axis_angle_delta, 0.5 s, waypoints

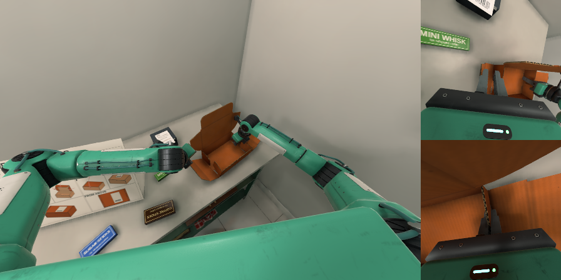R 649 -251 17, 24 12 -96, 46 -89 1, 2. L 504 36 146, 57 -16 -80, 42 -78 46, 13. Base. Head -9 49. Camera 131 -12 672, 65 -10 -75, -15 -99 0

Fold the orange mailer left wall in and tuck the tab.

right position: -0.2 0.3 -1.0; rotation: -0.41 0.60 0.69 1.0; gripper: 0.0
left position: -1.3 4.0 -5.5; rotation: -0.81 -0.58 0.10 22.7
base: 0.0 0.0 0.0
